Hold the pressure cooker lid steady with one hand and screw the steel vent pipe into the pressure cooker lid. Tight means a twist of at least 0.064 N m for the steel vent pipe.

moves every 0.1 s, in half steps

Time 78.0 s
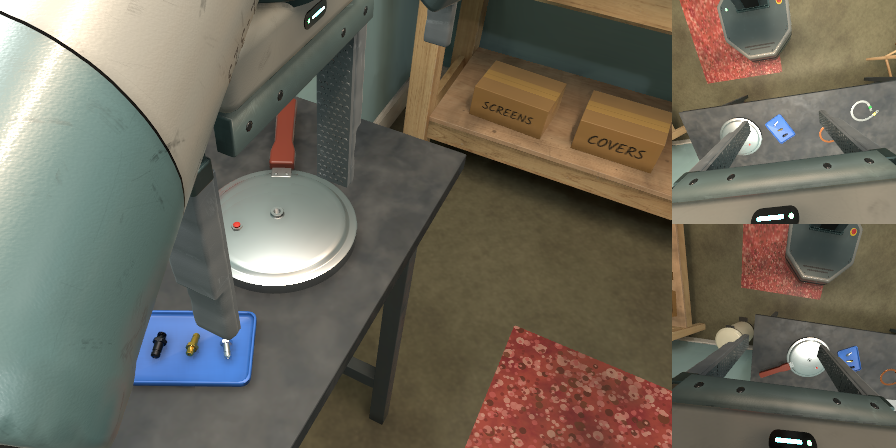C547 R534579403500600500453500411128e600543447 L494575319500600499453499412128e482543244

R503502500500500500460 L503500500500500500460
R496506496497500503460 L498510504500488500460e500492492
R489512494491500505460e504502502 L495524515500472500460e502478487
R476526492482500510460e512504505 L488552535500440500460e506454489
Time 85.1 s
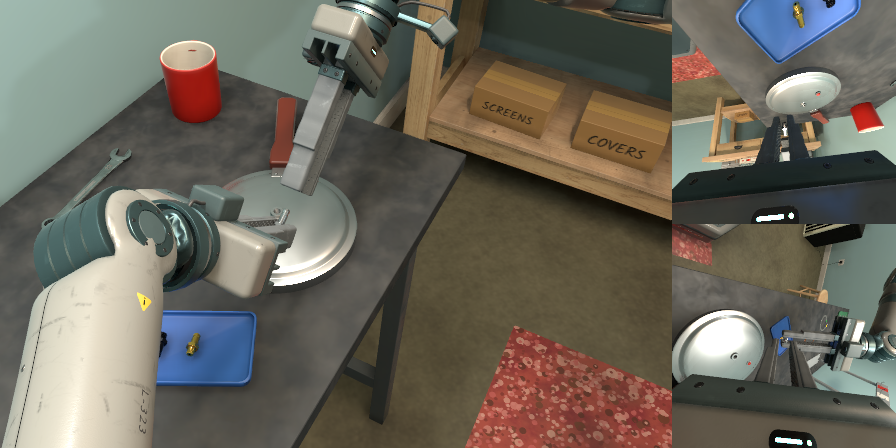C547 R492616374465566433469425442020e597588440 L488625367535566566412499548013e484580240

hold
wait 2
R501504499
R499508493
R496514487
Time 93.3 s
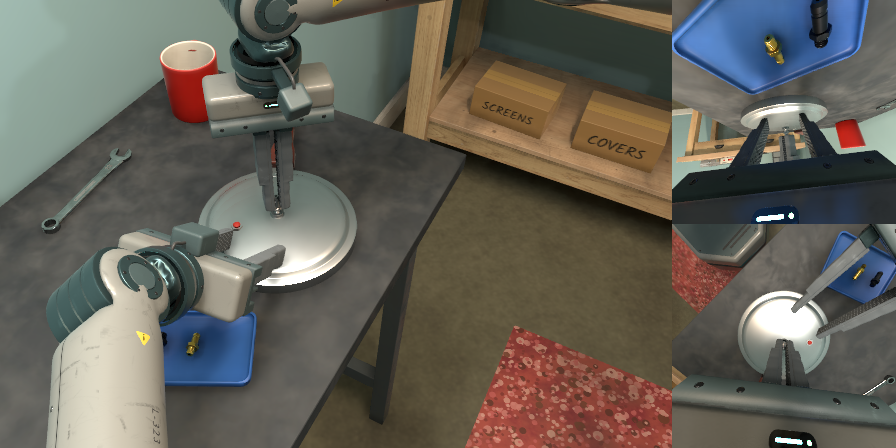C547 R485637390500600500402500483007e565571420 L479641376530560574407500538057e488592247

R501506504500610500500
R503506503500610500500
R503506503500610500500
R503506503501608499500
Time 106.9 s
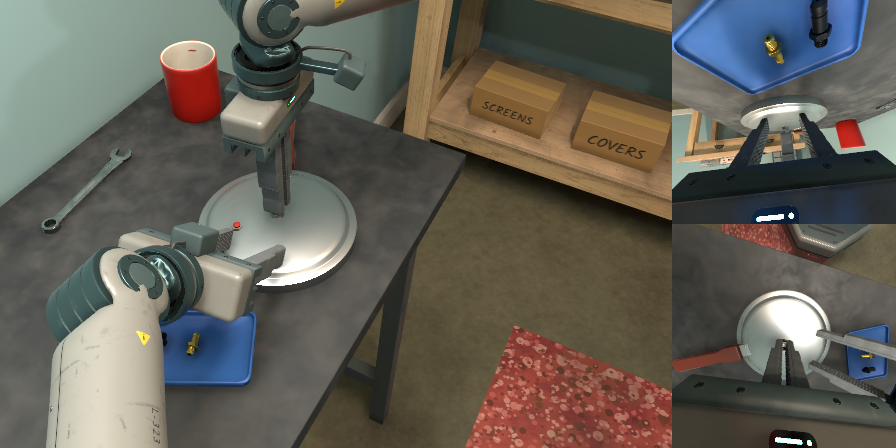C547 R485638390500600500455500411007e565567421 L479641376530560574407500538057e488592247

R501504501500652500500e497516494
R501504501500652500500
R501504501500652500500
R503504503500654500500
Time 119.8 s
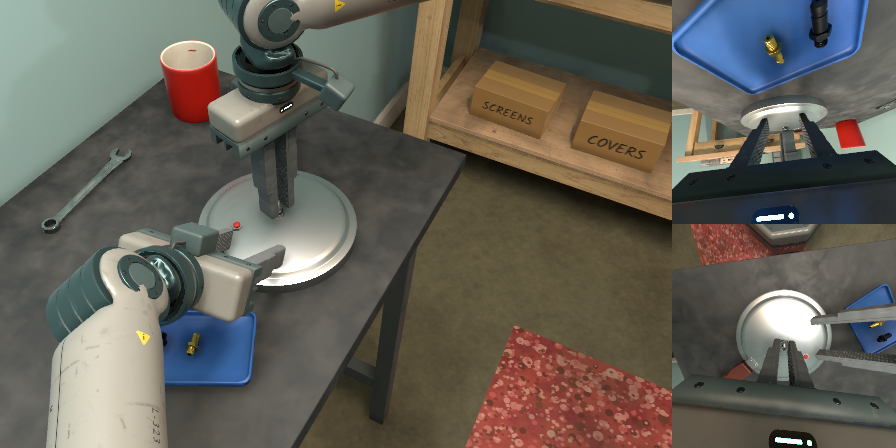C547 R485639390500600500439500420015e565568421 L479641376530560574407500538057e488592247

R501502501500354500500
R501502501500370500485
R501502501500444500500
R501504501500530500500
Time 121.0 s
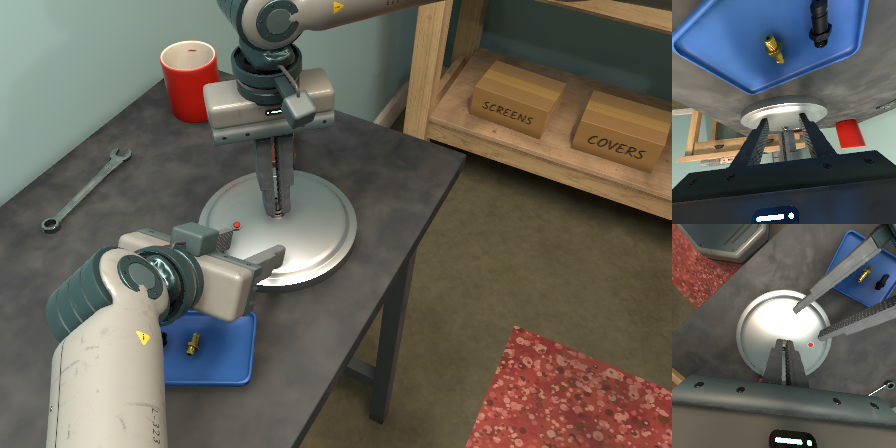C547 R485639390500600500402500481007e564570420 L479641376530560574407500538057e488592247

R503504503500654500500
R503504503500648500500
R503504503500622500500
R503504503500592500500
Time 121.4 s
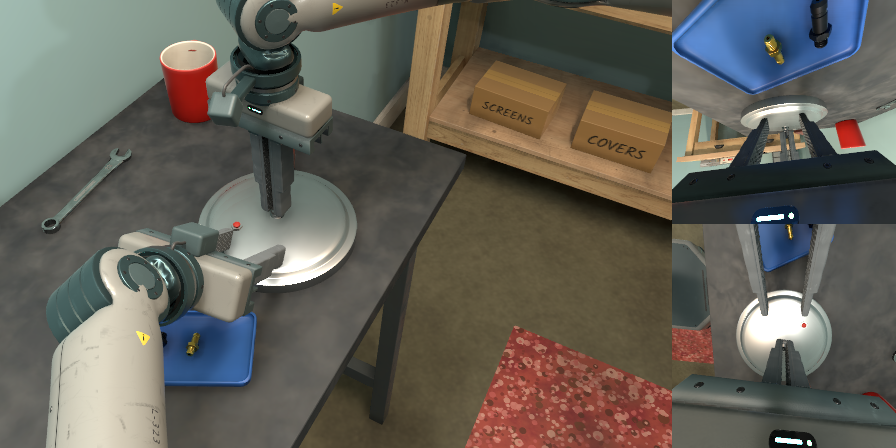C547 R485639390500600500418500557007e565571420 L479641376530560574407500538057e488592247

R503504503500570500500
R504504502500558500500
R504504502500554500500
R504504502500556500500
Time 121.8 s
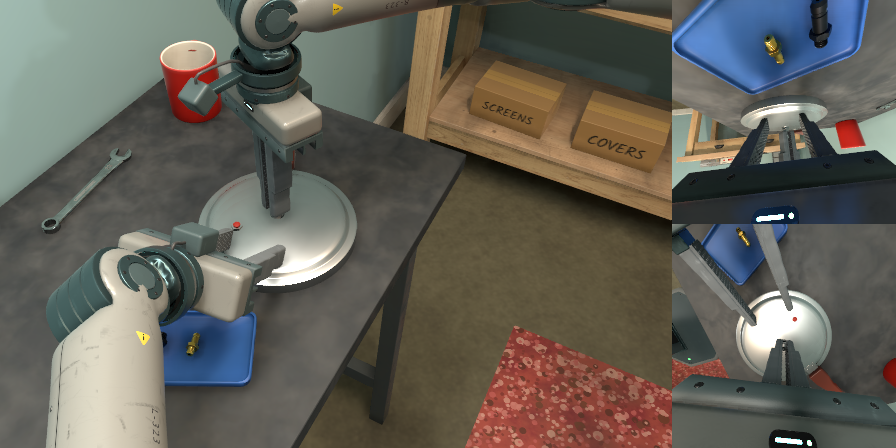C547 R485639390500600500443500582007e565572420 L479641376530560574407500538057e488592247

R504504502500580500500
R504504502500610500500
R504504502499634499500e499520493
R504504502499646499500
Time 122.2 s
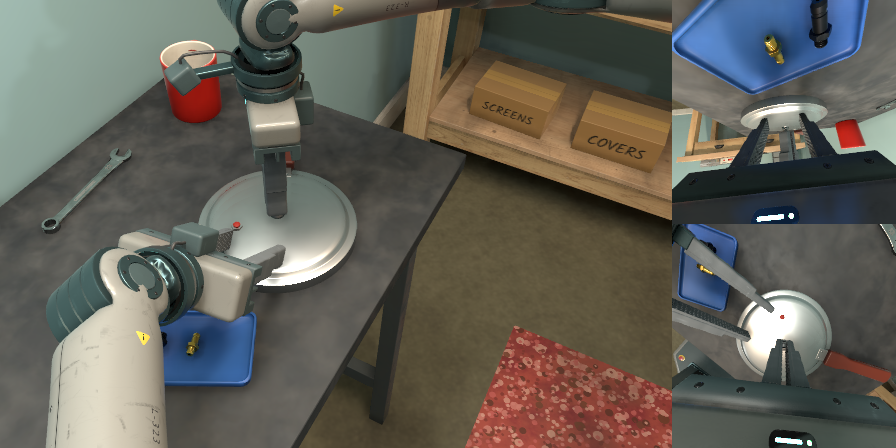C547 R485639390500600500490500600007e565573420 L479641376530560574407500538057e488592247

R504504502499650499500
R504504502500652500500
R504504502500652500500
R504504502499654499500
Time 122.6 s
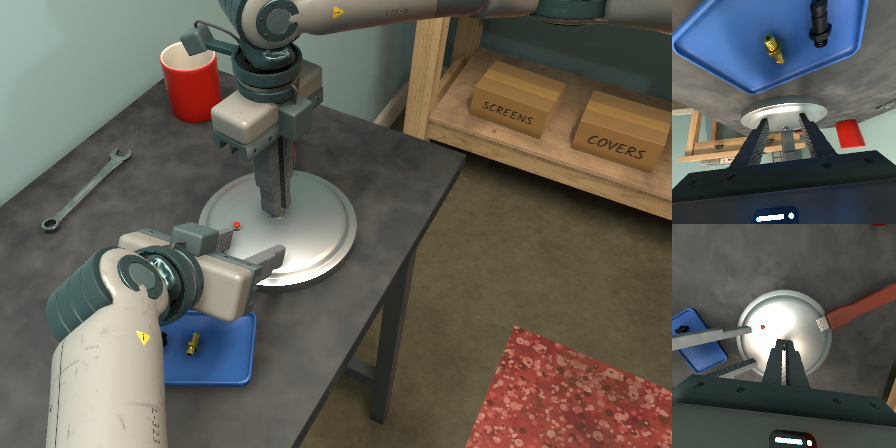C547 R485639390499600500565500576007e565576419 L479641376530560574407500538057e488592247

R503504500499654499500
R503504500499654499500
R503504500499652499500
R503504500499652499500
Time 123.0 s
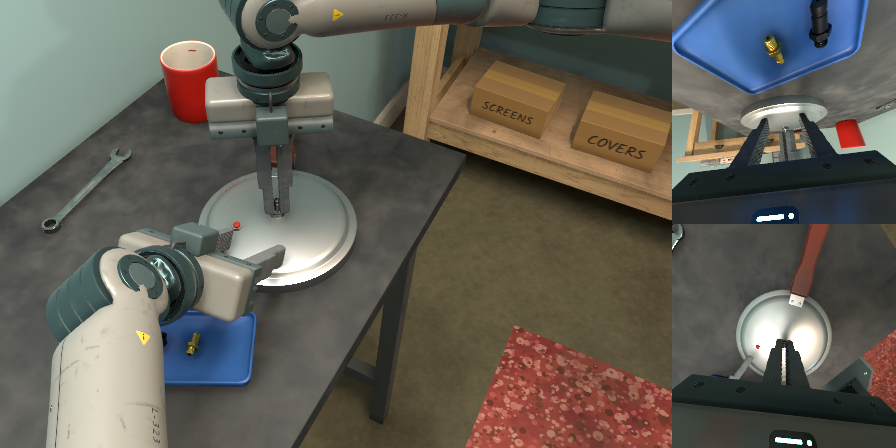C547 R485639390500600500600500503007e565579418 L479641376530560574407500538057e488592247

R503504500499652499500
R503504500500646500500 L504522502
R503504500500608500500
hold
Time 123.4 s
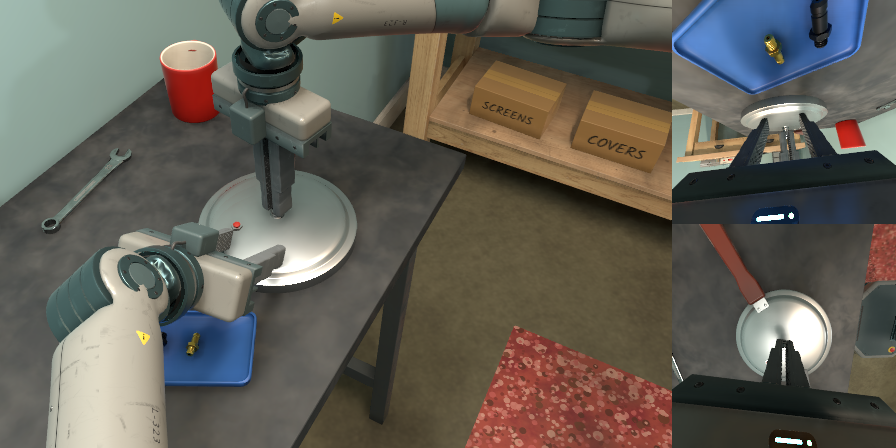C547 R485639390500600500574500433007e565582417 L479641376530560574407500538057e488592247

hold
hold
hold
hold
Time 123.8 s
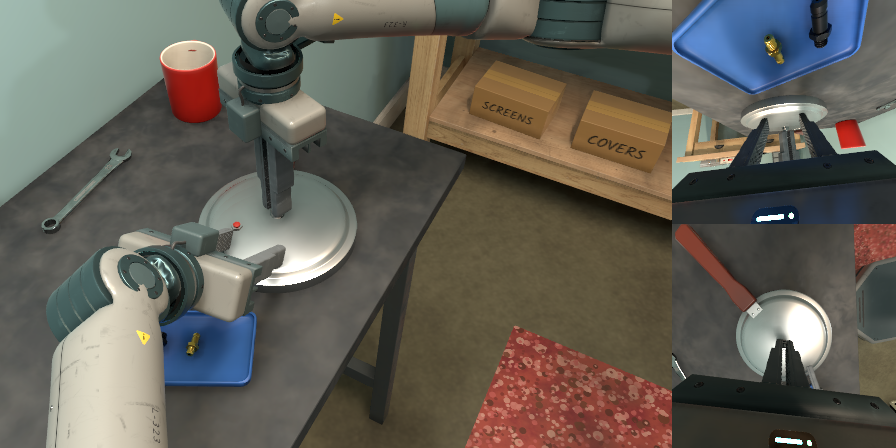C547 R485639390500600500566500425007e565583417 L479641376530560574407500538057e488592247

R503504500499470499514
R503504500499436499500
R501502501500400500500
R500500503500376500500 L503522500
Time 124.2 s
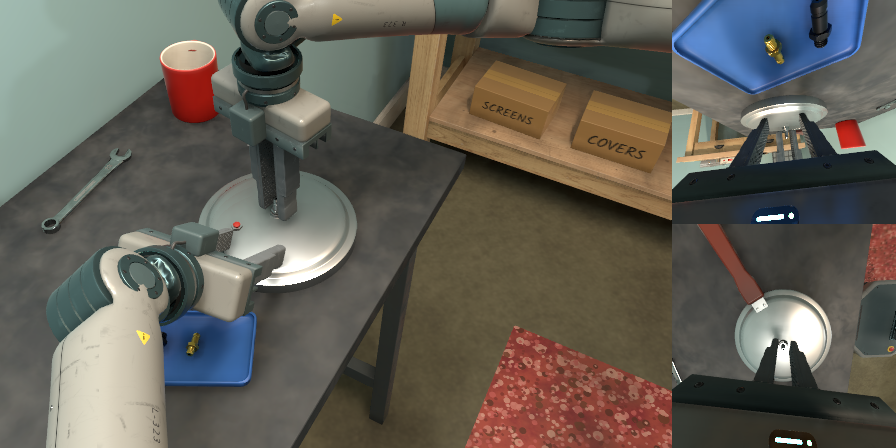C547 R485639390500600500583500444021e565582417 L479641376530560574407500538057e488592247

R500502503500362500500
R500502503499356501500
R501504501499356501500
R501502501499354501500
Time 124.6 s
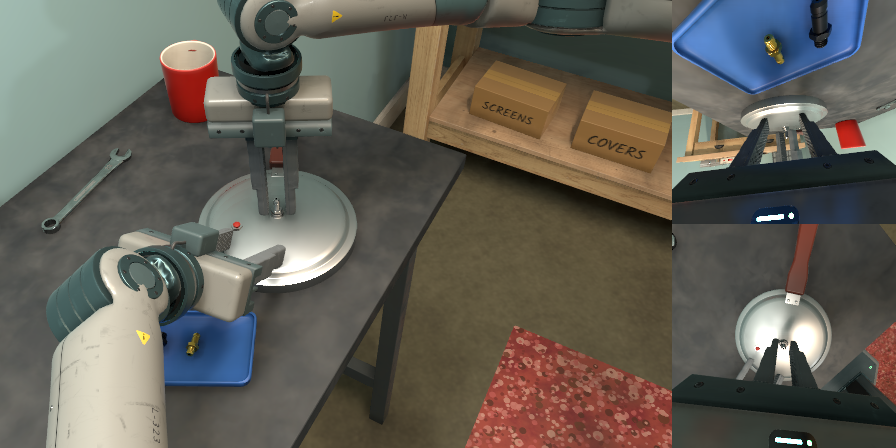C547 R485639390500600500599500515021e565578418 L479641376530560574407500538057e488592247

R501504501500354500500
R501504501500354500500
R501504501500354500500
R501502501499354501500
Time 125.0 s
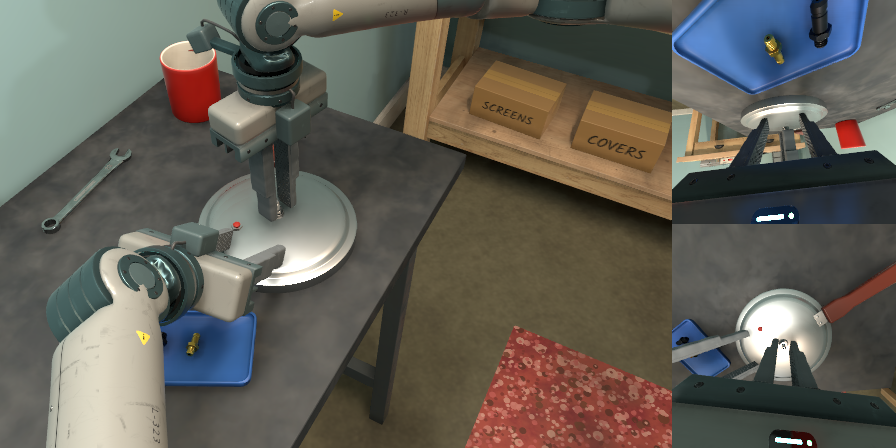C547 R485639390500600500559500581021e565576419 L479641376530560574407500538057e488592247

R501504501499354501500
R501504501500354500500
R501504501500354500500
R500502500500354500500
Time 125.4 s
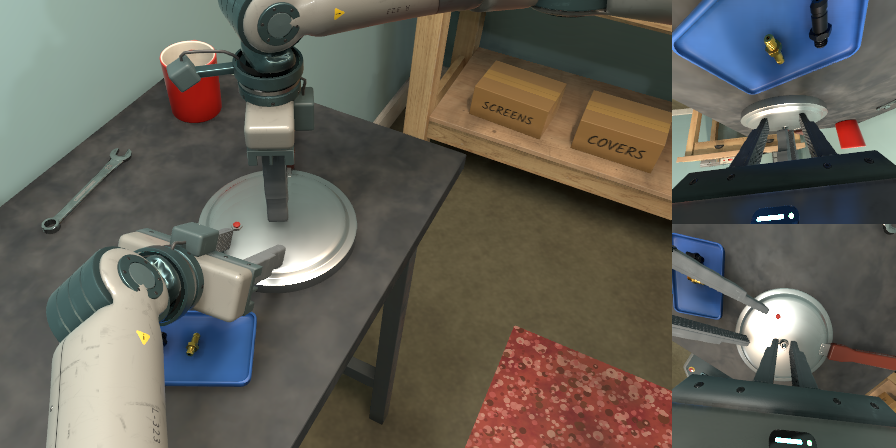C547 R485640390500600500485500599021e565573420 L479641376530560574407500538057e488592247

R501502501500354500500
R501504501499356499500
R501504501499356499500
R501504501500354500500
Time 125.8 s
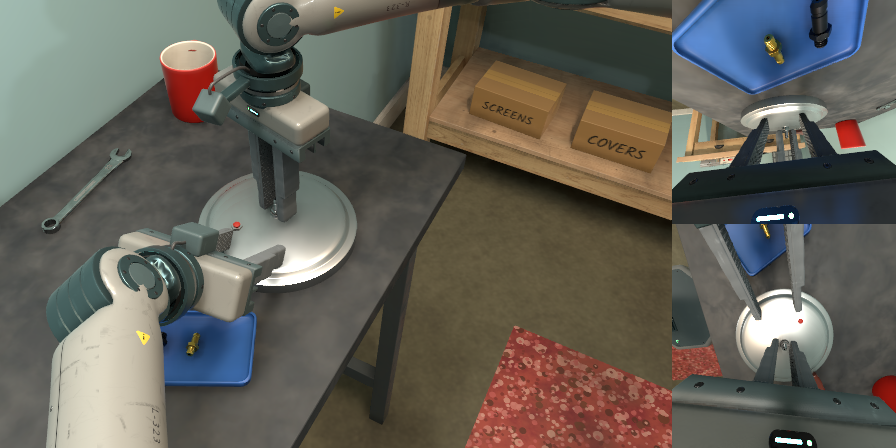C547 R485640390500600500420500560021e565571420 L479641376530560574407500538057e488592247

R501502501499354501500
R501502501499354501500
R501504501499354499500
R501504501500354500500
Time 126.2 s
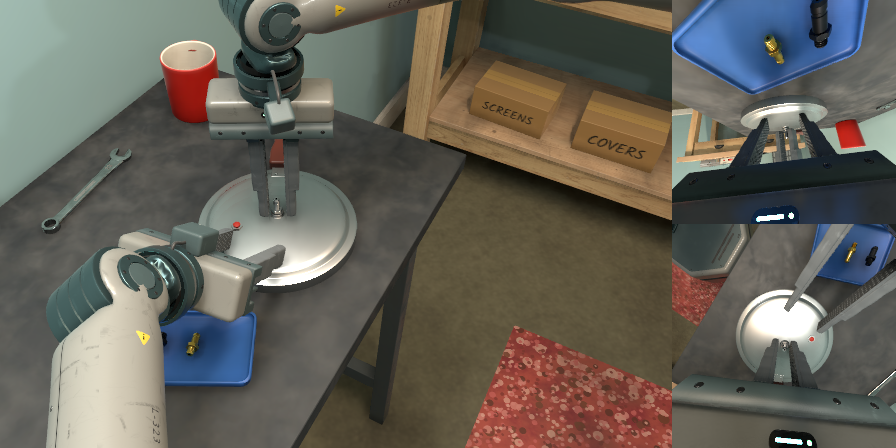C547 R485640390500600500401500485021e565570421 L479641376530560574407500538057e488592247

R499504501500354500500
R501504501500362500500
R501504501500398500500
R501502501500440500500
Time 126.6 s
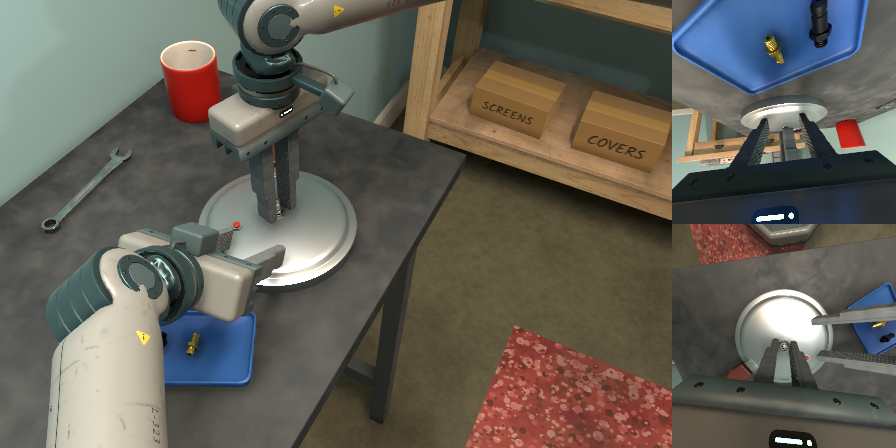C547 R485640390500600500436500423021e565569420 L479641376530560574407500538057e488592247

hold
R501502501500492500479
R501502501
hold
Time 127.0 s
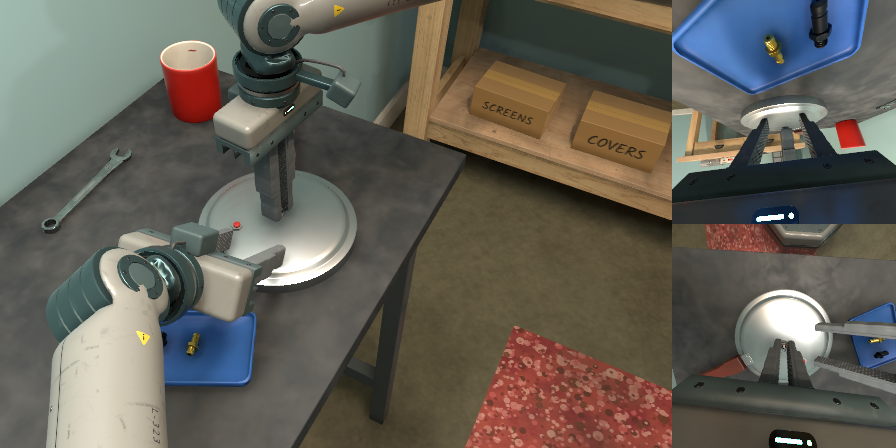C547 R485640390500600500445500416011e565568421 L479641376530560574407500538057e488592247

hold
R501502501500506500500
R501502501500542500500
R501502501500582500500
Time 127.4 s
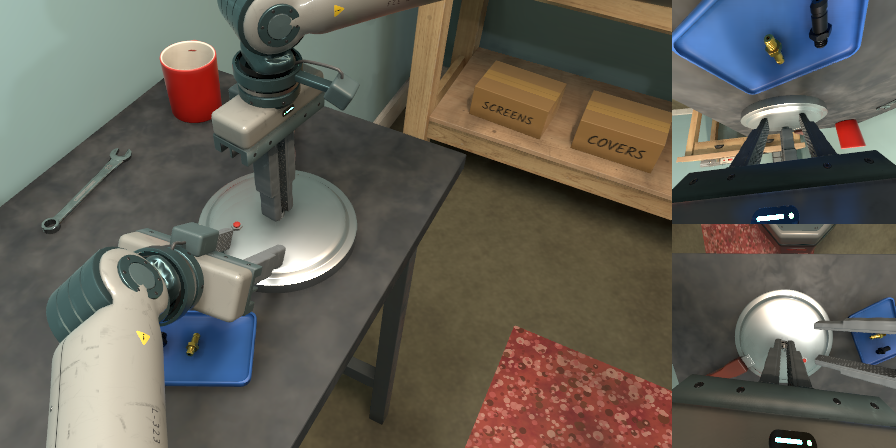C547 R485640390500600500437500422011e565568420 L479641376530560574407500538057e488592247

R501502501500614500500
R501502501500630500500
R501502501500636500500e497516494
R501502501500638500500
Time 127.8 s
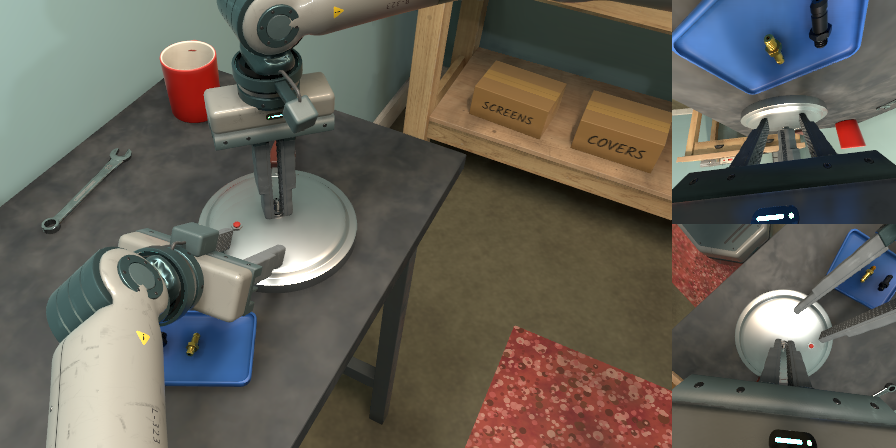C547 R485640390500600500405500470011e565570420 L479641376530560574407500538057e488592247

R501502501500640500500
R503502503500640500500
R503502503500640500500
R503502503500640500500
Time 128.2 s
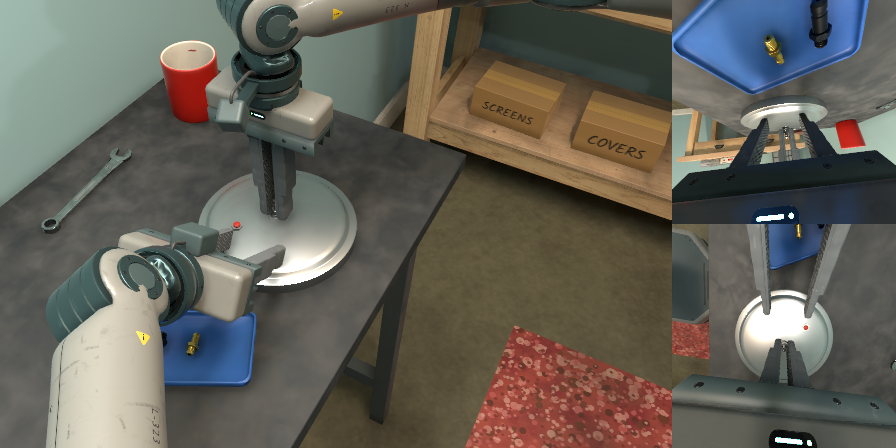C547 R485640390500600500414500552011e565572420 L479641376530560574407500538057e488592247

R503504503500640500500
R504504502500640500500
R504504502500638500500
R504504502500634500500
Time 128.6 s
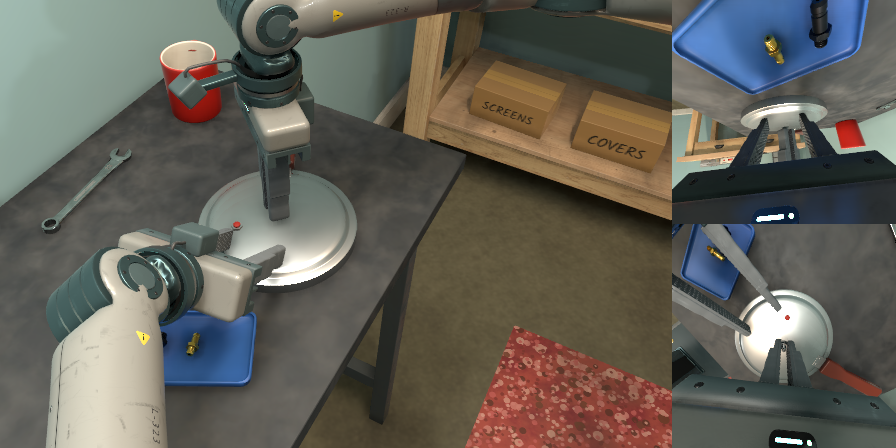C547 R485640390500600500472500596011e565574420 L479641376530560574407500538057e488592247

R504504502500614500500
R504502502499590499500
R504502502499570499500
R504502502499560499500
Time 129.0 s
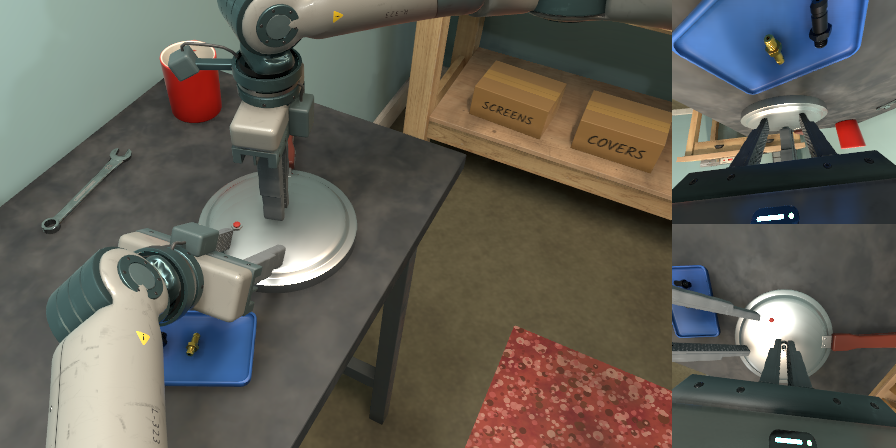C547 R485640390500600500522500598011e565575419 L479641376530560574407500538057e488592247

R504502502500558500500
R503502500500556500500
R503502500500556500500
R503502500499554499500
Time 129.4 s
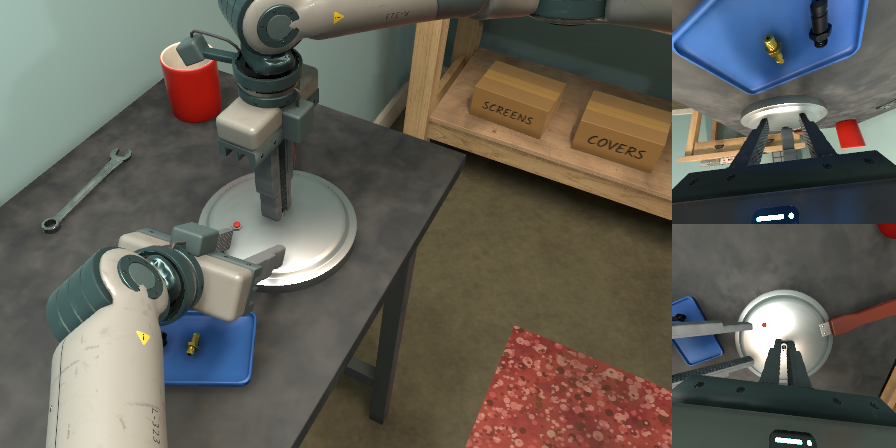C547 R485640390499600500550500586011e565576419 L479641376530560574407500538057e488592247

R503502500499554499500
R503502500499554499500
R503502500500556500500
R503502500500556500500
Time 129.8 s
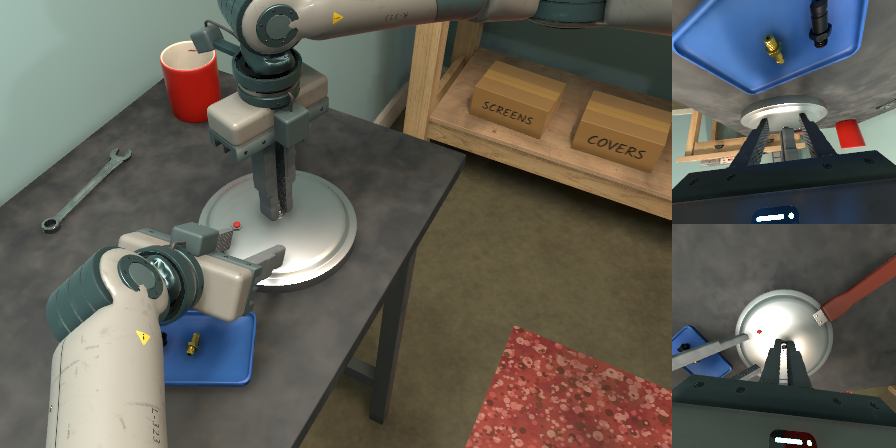C547 R485640390500600500574500568011e565577419 L479641376530560574407500538057e488592247

R503502500500556500500
R503502500499554499500
R503502500499554499500
R503502500499554499500
